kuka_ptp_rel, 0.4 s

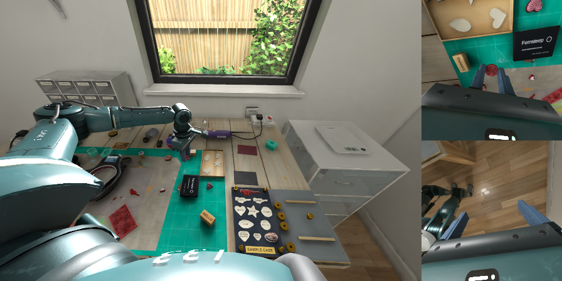R joints 108 106 -97 124 -88 103 0, 267 -460 214, -2 0 -100, 31 -95 -1, 110. L joints 76 61 -91 94 83 -79 -51, 463 349 71, -2 1 -100, -100 -10 2, 27. Torso joints 460. Base. Head 28 40. Camera 104 39 547, 68 36 -64, 46 -89 0

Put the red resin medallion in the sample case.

R: PTP_REL {A1 0.04, A2 0.04, A3 0.08, A4 0.06, A5 0.05, A6 0.09, A7 0.02}
L: PTP_REL {A1 1.20, A2 -6.37, A3 -1.32, A4 10.22, A5 -2.50, A6 -1.91, A7 13.27}
L: GRIP(22.5)
